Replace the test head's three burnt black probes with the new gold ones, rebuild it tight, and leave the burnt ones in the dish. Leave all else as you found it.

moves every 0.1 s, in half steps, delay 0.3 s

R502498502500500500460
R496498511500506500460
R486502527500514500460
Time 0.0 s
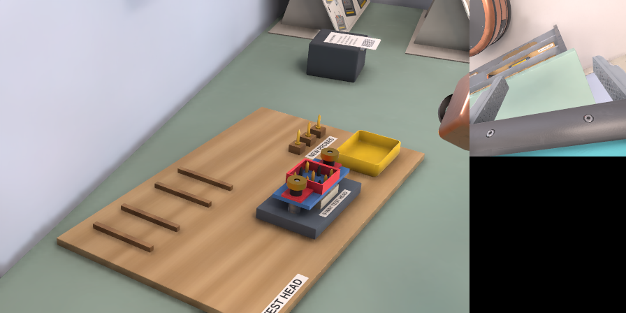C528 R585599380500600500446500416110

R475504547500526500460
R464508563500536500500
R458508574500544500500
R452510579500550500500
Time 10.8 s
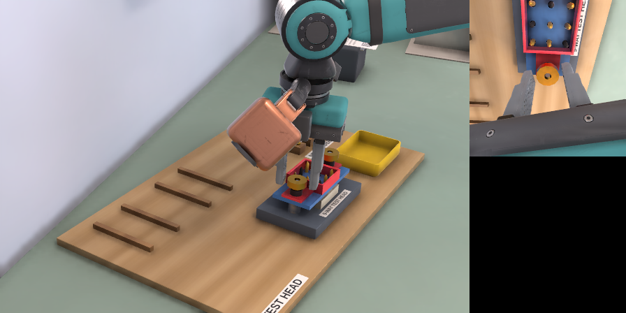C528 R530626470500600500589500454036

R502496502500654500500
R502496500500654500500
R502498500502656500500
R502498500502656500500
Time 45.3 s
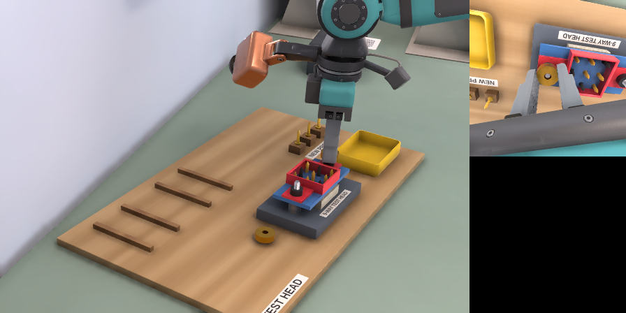C528 R544627493500600500513500401025

R502498502500350500500
R502498502500350500500
R502498502500348500500
R502498502500348500500
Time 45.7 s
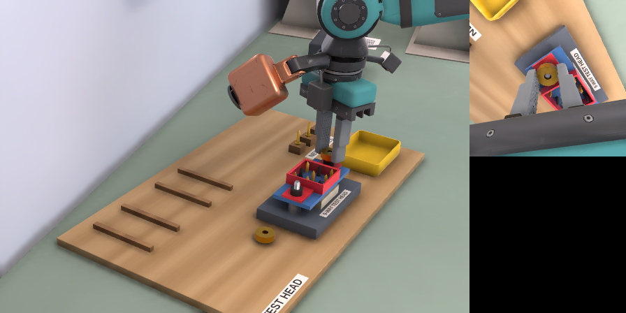C528 R544627493500600500573500432025

R502498502500350500500
R502498502500350500500
R502498502500352500500
R502498502500354500500
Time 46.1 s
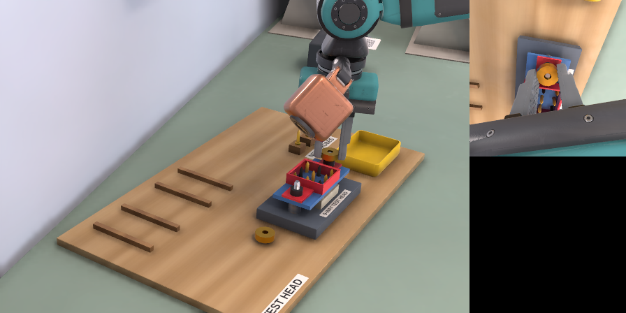C528 R544627493500600500600500505025

R502498502500366500500
R502498502500384500500
R502498502500418500500
R502498502500448500500
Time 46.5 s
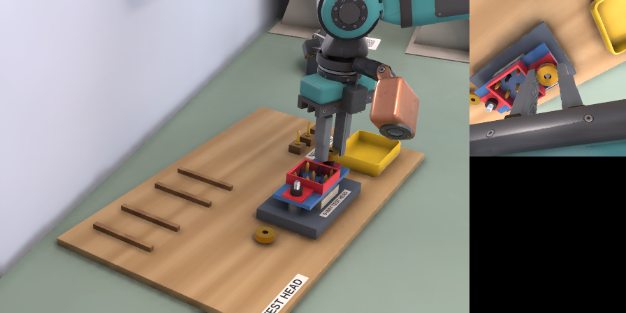C528 R544626493500600500568500574025

R502498502500474500500
R502498502500488500511
hold
hold
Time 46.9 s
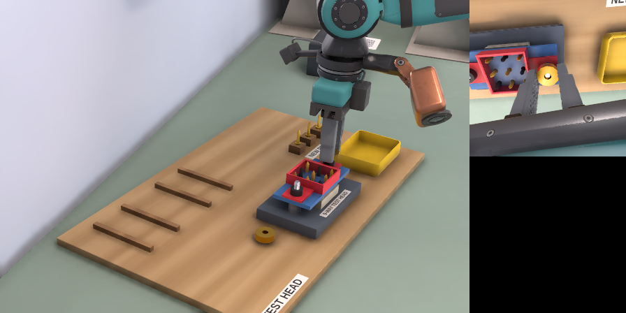C528 R544626493500600500536500593025

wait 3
R504496499500530500500
R504496499500562500500
R504498499500602500500
R502498500500628500500
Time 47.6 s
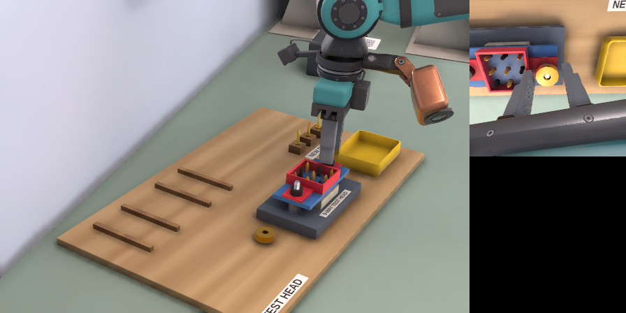C528 R544627494500600500535500594036

R502498500500644500500
R502498502500652500500
R502498502500654502500
R502498502500656502500
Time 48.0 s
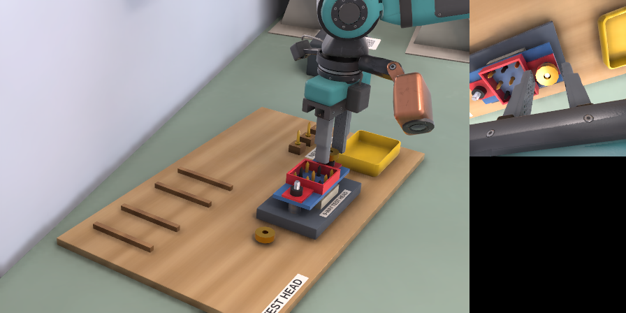C528 R544627493500600500577500564036

R502496500500656502500
R502496500500656502500
R502496500500654502500
R502498500500654500500
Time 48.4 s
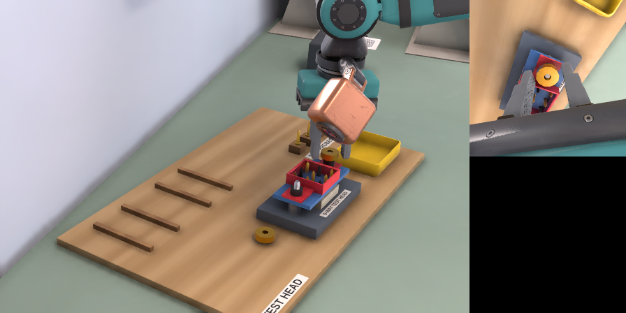C528 R544627494500600500599500488036

R504498499500654500500
R502498502500656500500
R502498502500656502500
R502496502502656502500
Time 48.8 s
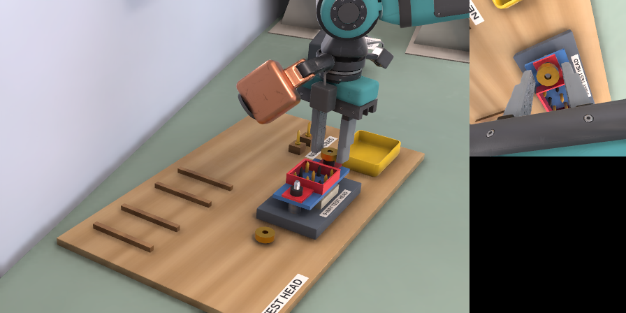C528 R544626493500600500559500419036

R504496499502656500500
R504496499502656500500
R502498500500656500500
R502498500500654500500
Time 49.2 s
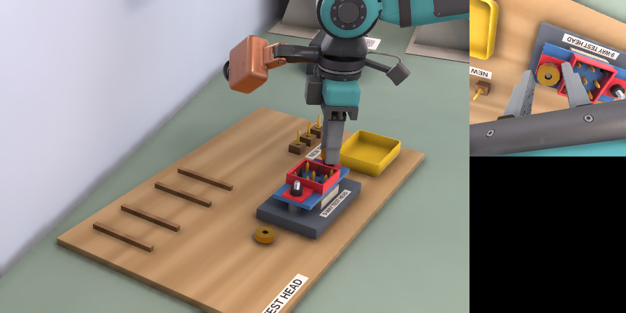C528 R544627494500600500480500402036

R502498500500654500500
R502498500500654498500
R502498500500656498500
R502498502500656498500
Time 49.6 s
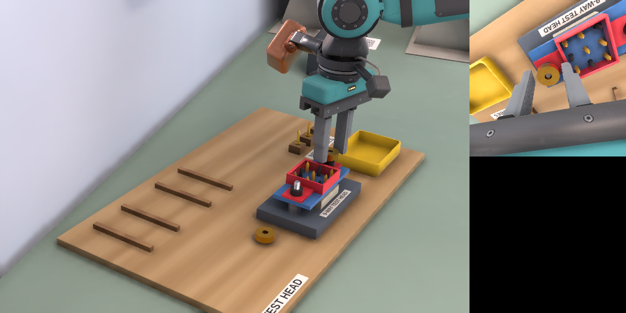C528 R544627493500600499414499448036

R502496502502656498500
R502496502502652498500
R502496500500640500500
R502498500500618500500
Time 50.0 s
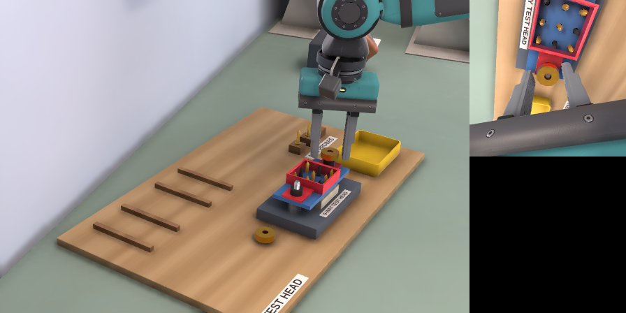C528 R544627493500600499404500528036

R502498500500582500500
hold
hold
R504498501500506500464
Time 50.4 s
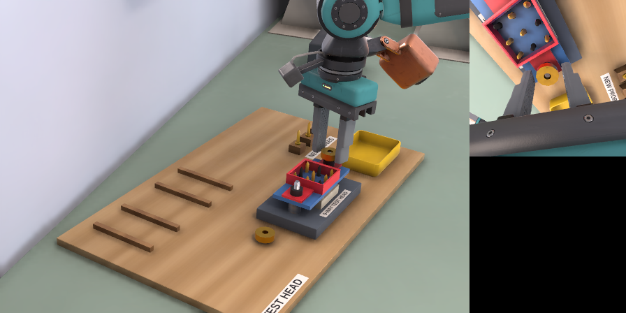C528 R544626493500600500447500585036

hold
hold
hold
R502498502500494500500
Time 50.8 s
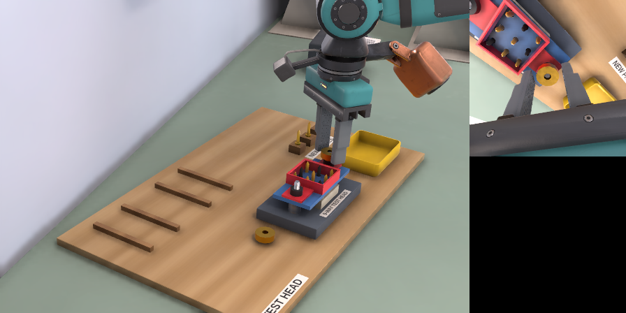C528 R544626493500600500459500591025

R502498502500470500500
R502498502500438500500
R502498502500402500500
R502498502500374500500
R502498502500358500500
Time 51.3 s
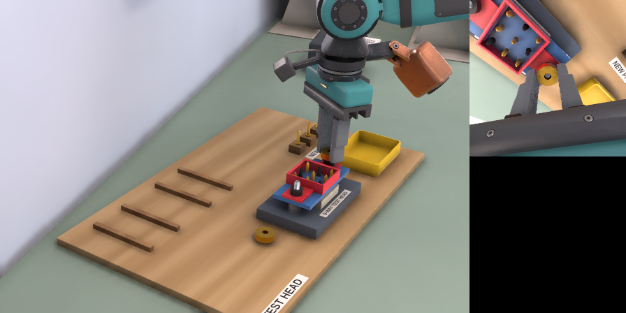C528 R544626493500600500452500588025

R502498502498350500500
R502498502500346500500
R504498501500346500500
R504498501500346500500
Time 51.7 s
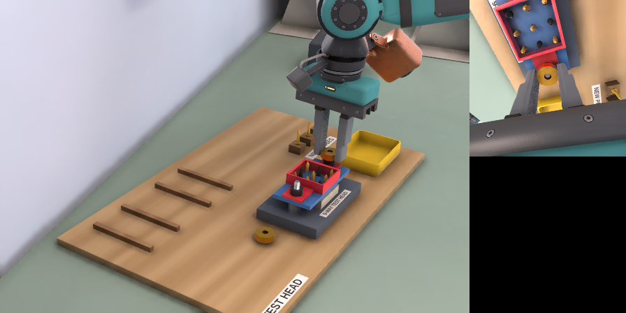C528 R544626493500600500409500542025

R504498501500346500500
R504498501500346500500
R504498501500346500500
R504498501500346500500
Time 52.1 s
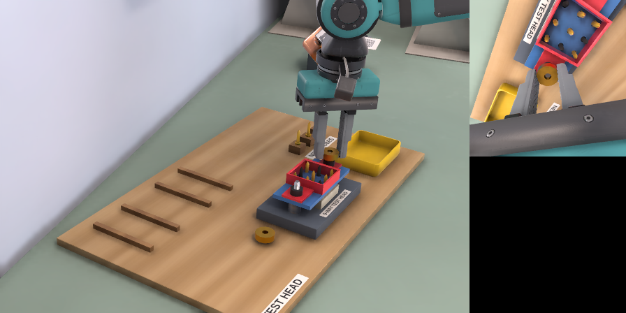C528 R544626493500600500407500462025

R504498501498346500500
R504498501498346500500
R504498501498346500500
R504498501498344500500
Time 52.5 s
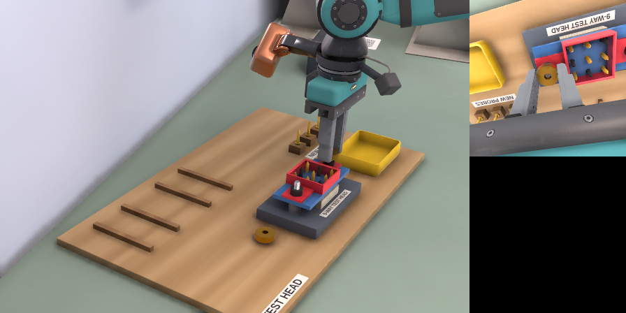C528 R544626493500600500474500403025

R504498501498344500500
R504498501498346500500
R504498501498346500500
R504498501500346500500
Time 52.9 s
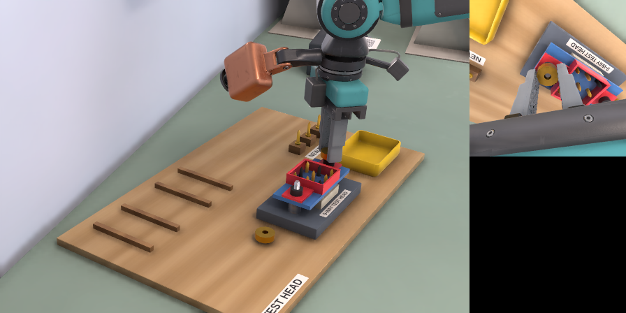C528 R544626493500600500544500410025

R504498501500346500500
R502498502500346500500
R502498502500346500500
R502498502500346500500
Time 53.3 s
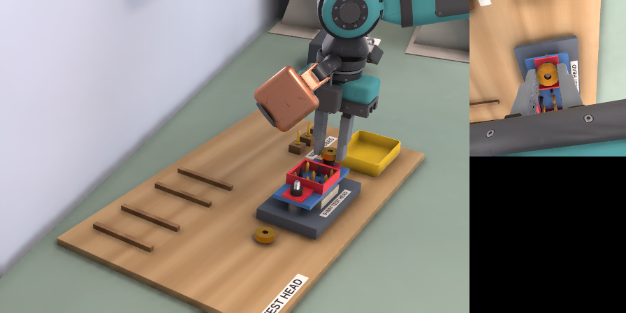C528 R544626493500600500596500471025

R502498502500348500500
R502498502500362500500
R502498502500380500500
R502498502500414500500
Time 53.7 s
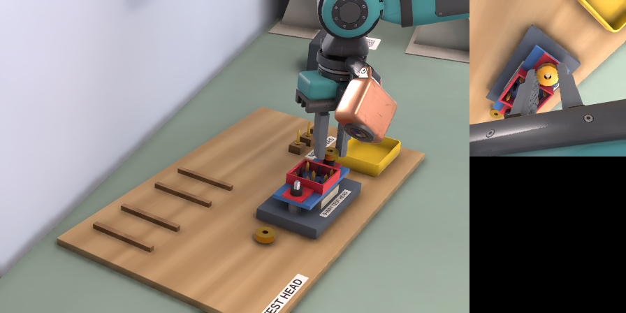C528 R544626493500600500587500550025

R502498502500446500500
hold
R502498502500488500511
hold
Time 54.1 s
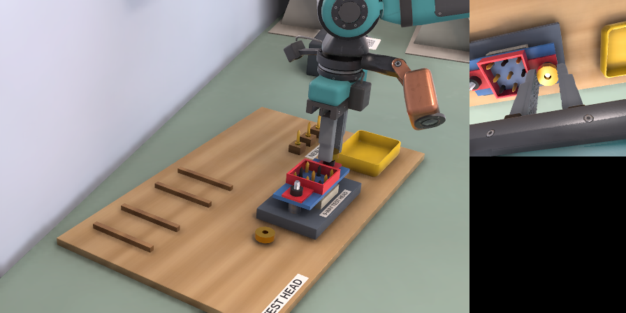C528 R544626493500600500539500592025

hold
R504496499
hold
hold
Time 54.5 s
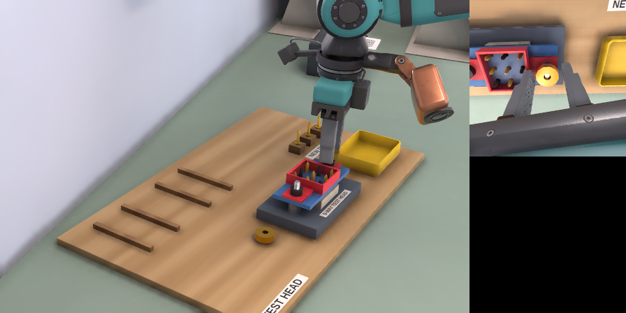C528 R544626494500600500535500594036

hold
R502498500500530500500
R502498500500562500500
R502498500500602500500
R502498502500628500500
R502498502500644500500
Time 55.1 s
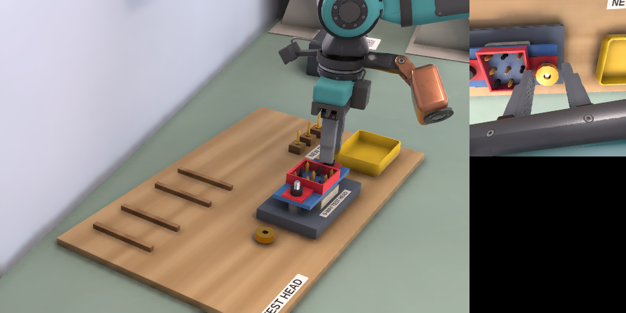C528 R544626493500600500545500589036

R502498502500652500500
R502496500500654500500
R502496500500656500500
R502496500500656502500
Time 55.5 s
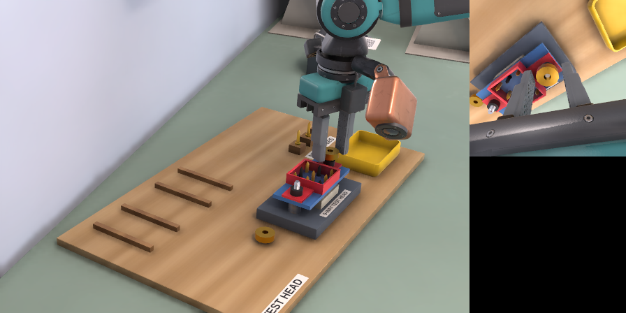C528 R544626494500600500592500539036

R504498499500656502500
R504498501500656502500
R504498501500656500500
R502498502500656500500
